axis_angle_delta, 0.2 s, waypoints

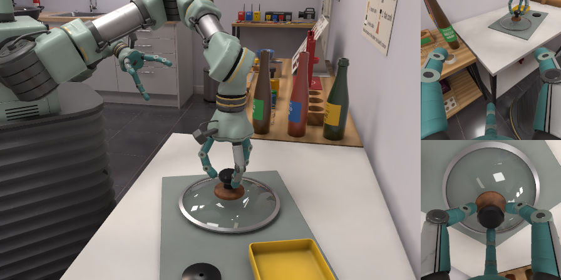R 368 -478 84, -1 -1 -100, 25 97 -1, 53, tips 0 -34 146, 30 17 146, -30 17 146. L 427 87 163, 20 -89 -40, -83 -37 42, 142, tips 0 82 147, 71 -41 147, -71 -41 147. Camera -29 -1051 476, 47 78 -41, 85 -52 -1

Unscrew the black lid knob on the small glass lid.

right position: 0.0 0.0 0.0; rotation: 0.00 0.00 -1.00 36.5; gripper: 5.3; thumb: 0.0 0.0 0.0; index: 0.0 0.0 0.0; middle: 0.0 0.0 0.0
left position: 0.0 0.0 0.0
